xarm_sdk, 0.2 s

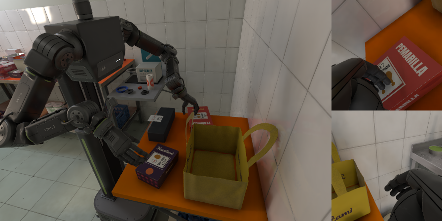R 398 -302 227, 42 49 -77, 74 -67 -2, 65, tips 13 1 105, 18 79 106, 3 78 105, -10 78 103, -23 80 90. L 448 148 81, -9 -5 -99, -94 -33 10, 45, tips 12 -12 104, 18 -69 106, 4 -69 106, -10 -68 102, -23 -71 92. Base. Camera 641 -651 622, -33 78 -53, 94 34 -8
right.set_servo_cartesian([398.5, -302.2, 227.5, -178.3, -39.9, 47.0])
right.set_gripper_position(688)
right.move_thumb(12.8, 0.8, 104.7)
right.move_index(17.9, 78.9, 105.8)
right.move_middle(3.2, 78.4, 105.4)
right.move_ring(-10.5, 78.3, 102.8)
right.move_little(-23.2, 79.8, 89.9)
left.set_servo_cartesian([447.6, 148.1, 81.3, 174.2, -1.2, -70.7])
left.set_gripper_position(471)
left.move_thumb(12.3, -11.6, 104.3)
left.move_index(17.5, -69.0, 105.7)
left.move_middle(3.6, -68.6, 105.7)
left.move_ring(-10.2, -68.4, 102.4)
left.move_little(-23.5, -70.7, 92.3)
base.move(0.0, 0.0, 0.0)

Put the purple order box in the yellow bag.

right.set_servo_cartesian([393.8, -293.4, 216.6, -167.5, -40.6, 36.5])
right.set_gripper_position(850)
right.move_thumb(12.8, -10.5, 102.8)
right.move_index(18.0, 87.4, 104.8)
right.move_middle(3.2, 89.4, 105.0)
right.move_ring(-10.7, 89.6, 101.8)
right.move_little(-23.2, 87.3, 86.4)
left.set_servo_cartesian([439.3, 108.9, 97.5, 168.3, -7.1, -64.1])
left.set_gripper_position(783)
left.move_thumb(12.2, 5.6, 104.4)
left.move_index(17.5, -83.5, 105.3)
left.move_middle(3.5, -84.7, 105.3)
left.move_ring(-10.3, -84.5, 102.4)
left.move_little(-23.5, -83.7, 88.2)
base.move(0.1, 0.0, 0.0)
